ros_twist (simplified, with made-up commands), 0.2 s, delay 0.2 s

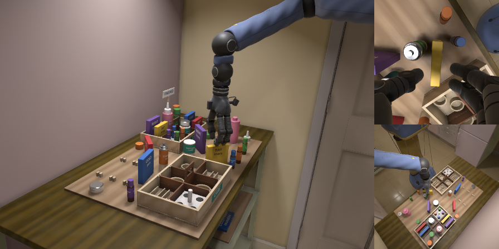R 672 -349 132, 0 0 -100, -74 67 0, 44, tips 0 -34 177, 15 32 178, -15 33 178. Base. Camera 330 689 568, 39 -86 -34, -90 -43 5

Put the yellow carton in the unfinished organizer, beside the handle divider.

twist: {linear: {x: 0.006, y: -0.003, z: -0.062}, angular: {x: 0.00, y: 0.00, z: 0.00}}
gripper: {position: 0.034}
thumb: {thumb_x: 0.000, thumb_y: 0.013, thumb_z: 0.000}
index: {index_x: 0.000, index_y: -0.013, index_z: 0.000}
middle: {middle_x: 0.000, middle_y: -0.013, middle_z: 0.000}
cmd_vel: {linear: {x: 0.000, y: 0.000}, angular: {z: 0.00}}
